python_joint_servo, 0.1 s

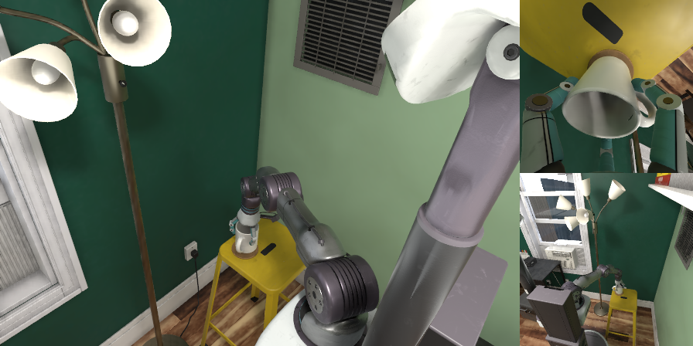R joints 30 85 47 40 -126, 506 -259 735, 11 -7 -99, -10 99 -8, 72, tips 0 -45 123, 35 20 123, -36 21 123. Torso joints 645. Camera -77 435 1653, 50 -63 -59, -75 -65 6
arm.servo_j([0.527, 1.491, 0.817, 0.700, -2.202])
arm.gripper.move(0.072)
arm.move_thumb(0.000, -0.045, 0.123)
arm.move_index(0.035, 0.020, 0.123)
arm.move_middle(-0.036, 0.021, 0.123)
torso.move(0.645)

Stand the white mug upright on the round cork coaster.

arm.servo_j([0.526, 1.507, 0.824, 0.665, -2.201])
arm.gripper.move(0.057)
arm.move_thumb(0.000, -0.028, 0.122)
arm.move_index(0.008, 0.007, 0.115)
arm.move_middle(-0.009, 0.008, 0.115)
